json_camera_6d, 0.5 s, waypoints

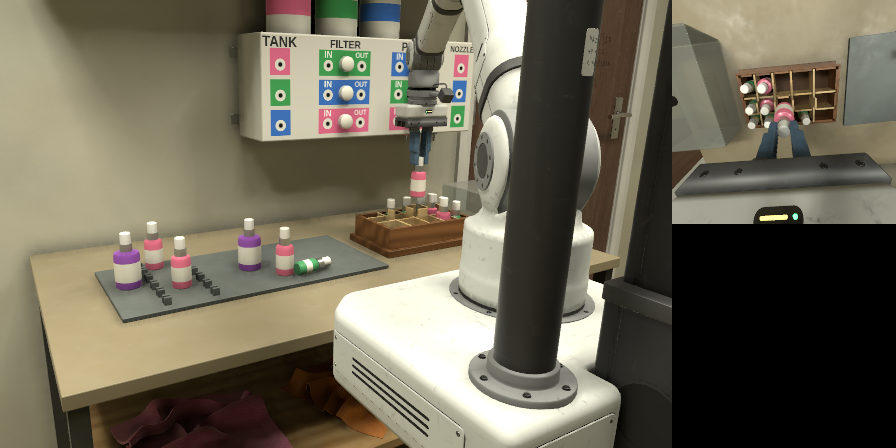R 188 -147 1276, -1 96 26, -86 12 -49, 17. Base. Camera 382, 2 -96 -26
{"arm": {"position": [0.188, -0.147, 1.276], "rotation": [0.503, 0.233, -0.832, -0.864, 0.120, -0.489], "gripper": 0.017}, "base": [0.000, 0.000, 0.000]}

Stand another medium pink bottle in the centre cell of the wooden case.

{"arm": {"position": [0.188, -0.109, 1.287], "rotation": [0.503, 0.236, -0.831, -0.864, 0.125, -0.488], "gripper": 0.000}, "base": [0.000, 0.000, 0.000]}
